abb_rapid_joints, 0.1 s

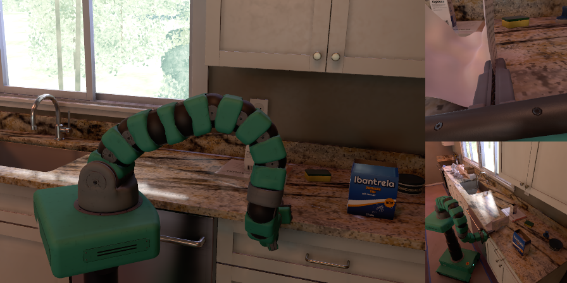R joints 38 23 -4 29 106 31 -17, 592 -22 33, 72 69 -1, 68 -71 19, 2. Torso joints 422. Camera -260 -1191 619, 44 86 -26, 89 -45 3
MoveAbsJ [37.9,23.4,-4.4,29.1,106.3,31.5,-16.8], vmax, fine, tool0;
g_MoveTo 1.7;
Set_torso [421.8];

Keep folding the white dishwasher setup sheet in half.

MoveAbsJ [38.0,23.4,-4.7,29.2,106.8,31.6,-21.3], vmax, fine, tool0;
g_MoveTo 0.0;
